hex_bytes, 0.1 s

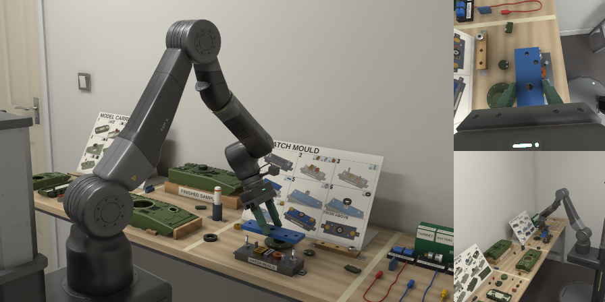R 139 500 1235, 41 87 -28, -57 0 -82, 56. Base. Camera 593, 1 22 97, 100 -2 0

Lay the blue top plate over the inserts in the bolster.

812829813800800800955800800800
